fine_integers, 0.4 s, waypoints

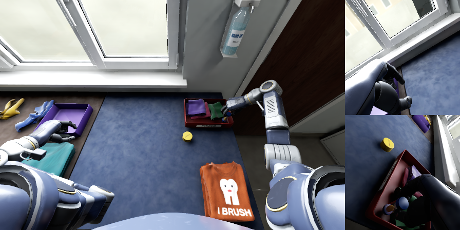R 535 -332 94, 10 -1 -99, 6 100 -1, 19, tips 15 30 124, 23 64 125, 6 63 125, -10 43 56, -22 42 51. L 361 442 198, 34 -15 -93, -94 0 -34, 17, tips 15 -24 124, 15 -70 125, 6 -43 74, -10 -41 66, -22 -40 59. Base. Head 0 54. Camera 106 0 689, 58 0 -81, 0 -100 0
53459,-33167,9371,966,30379,-158,1873,1451,2982,12418,2348,6374,12540,563,6336,12458,-1034,4323,5563,-2190,4169,5080,36148,44188,19755,-20541,21188,-5248,1724,1498,-2417,12420,1510,-6958,12511,640,-4324,7383,-987,-4053,6585,-2156,-3959,5943,0,0,0,-3,9478

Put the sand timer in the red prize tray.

53464,-33164,8962,965,30381,-164,399,1588,3923,12174,2255,5722,12359,640,6109,12387,-1057,4356,5542,-2149,4165,5076,36151,44293,19705,-20601,21175,-5360,1629,1482,-2309,12410,1504,-6902,12503,635,-4338,7409,-988,-4054,6588,-2138,-3960,5955,45,-51,0,0,9477
